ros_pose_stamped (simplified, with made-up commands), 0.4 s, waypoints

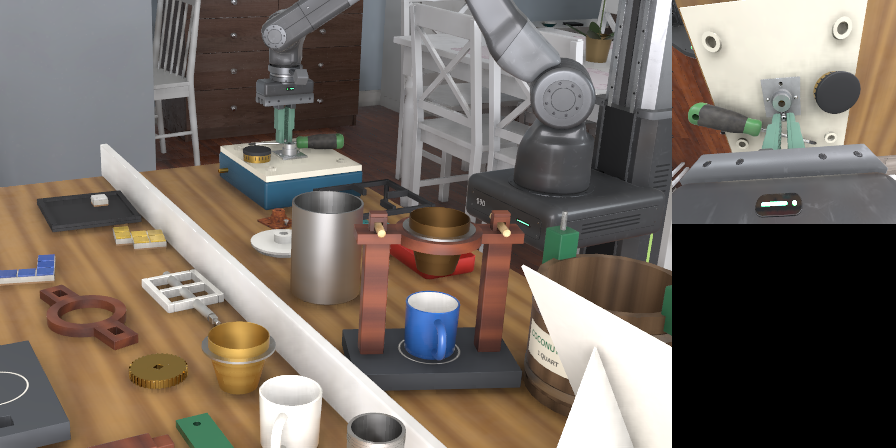R 443 -403 884, 0 0 -100, 100 -1 0, 8. Base. Camera 1314 1323 1403, -47 -81 -34, -87 49 4
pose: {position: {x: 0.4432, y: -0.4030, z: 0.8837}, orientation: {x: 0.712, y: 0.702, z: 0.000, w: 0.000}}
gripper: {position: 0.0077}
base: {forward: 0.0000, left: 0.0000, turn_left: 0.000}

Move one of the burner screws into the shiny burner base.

pose: {position: {x: 0.4432, y: -0.4032, z: 0.8767}, orientation: {x: 0.711, y: 0.703, z: 0.001, w: 0.001}}
gripper: {position: 0.0004}
